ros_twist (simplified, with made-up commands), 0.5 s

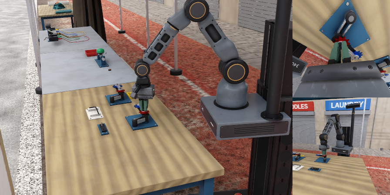R 461 -33 81, 0 0 -100, 95 -31 0, 8. Base. Camera 547 1387 698, -6 -93 -37, -100 8 -4

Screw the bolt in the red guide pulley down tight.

twist: {linear: {x: -0.001, y: 0.000, z: -0.001}, angular: {x: 0.01, y: -0.01, z: -2.00}}
gripper: {position: 0.000}
cmd_vel: {linear: {x: 0.000, y: 0.000}, angular: {z: 0.000}}
